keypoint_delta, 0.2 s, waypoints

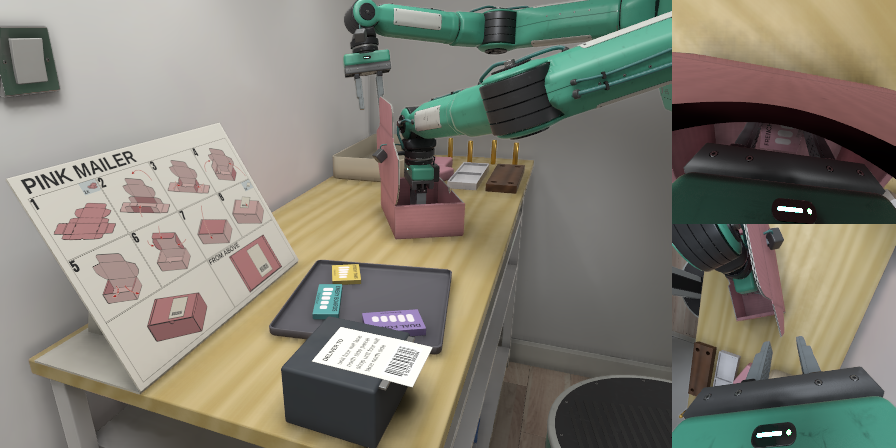R 81 156 1295, 9 96 -25, -100 8 -5, 36. L 174 389 1127, -1 100 1, -4 -1 100, 59. Base. Camera 407, -1 34 94, 100 4 0

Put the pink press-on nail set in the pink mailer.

R500500500500500500500500500 L501500500499500514500500484 B500500500
